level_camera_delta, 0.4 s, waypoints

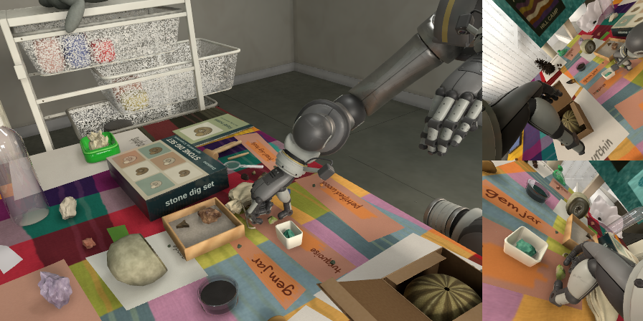R 19 476 626, 0 100 0, -96 0 -27, 19, tips 14 18 91, 14 62 92, 5 37 63, -8 34 56, -18 32 50. L 276 241 489, 0 100 0, 87 0 50, 81, tips 13 10 103, 18 -89 104, 3 -90 105, -11 -90 102, -24 -88 86. Camera 475, -4 47 88, 100 9 0

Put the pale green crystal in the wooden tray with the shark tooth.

R500500500500500500492t500504501i501492500m500500500r500501499l500500500 L500500500
